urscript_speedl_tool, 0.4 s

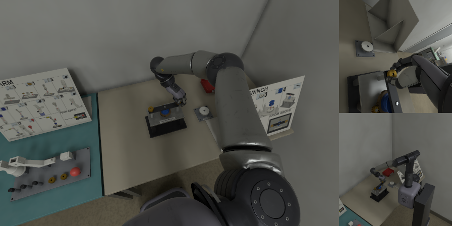R 42 574 432, 0 100 0, 81 0 -58, 17, tips 14 25 104, 20 54 105, 4 55 104, -8 35 47. Base. Head -24 57. Camera 743, 0 84 54, 100 0 0

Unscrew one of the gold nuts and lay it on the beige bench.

speedl(in_tool([0.001, 0.000, -0.001, 0.02, 0.01, -2.09]), a=5)
rq_move(250)
set_thumb([0.000, 0.000, 0.000])
set_index([0.000, 0.000, 0.000])
set_middle([0.000, 0.000, 0.000])
set_ring([0.000, 0.002, 0.000])
set_base([0.000, 0.000, 0.000])
set_head([0.00, 0.00])
